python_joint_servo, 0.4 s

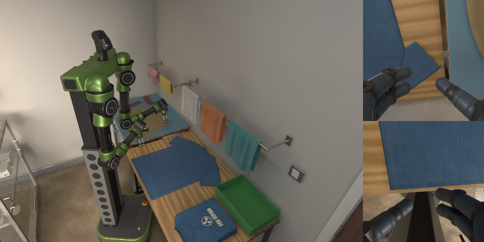R joints -67 -12 119 30 -83 126, 170 117 255, 4 1 -100, 54 -84 2, 29, tips 0 -22 144, 12 23 146, -12 23 146. L joints 33 -13 121 -37 -86 -109, 336 467 266, 15 8 -99, -28 96 4, 31, tips 0 25 146, 12 -24 147, -12 -24 147. Torso joints 823. Base. Camera 544 -1224 1349, -3 84 -54, 100 5 3
right.servo_j([-1.168, -0.201, 2.082, 0.531, -1.443, 2.205])
right.gripper.move(0.029)
right.move_thumb(0.000, -0.022, 0.144)
right.move_index(0.012, 0.023, 0.146)
right.move_middle(-0.012, 0.023, 0.146)
left.servo_j([0.583, -0.227, 2.120, -0.649, -1.497, -1.896])
left.gripper.move(0.031)
left.move_thumb(0.000, 0.025, 0.146)
left.move_index(0.012, -0.024, 0.147)
left.move_middle(-0.012, -0.024, 0.147)
torso.move(0.823)
base.move(0.000, 0.000, 0.000)

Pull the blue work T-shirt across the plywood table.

right.servo_j([-1.191, -0.206, 2.079, 0.551, -1.433, 2.255])
right.move_thumb(0.000, -0.024, 0.145)
right.move_index(0.012, 0.023, 0.147)
right.move_middle(-0.012, 0.023, 0.147)
left.servo_j([0.603, -0.222, 2.121, -0.649, -1.493, -1.911])
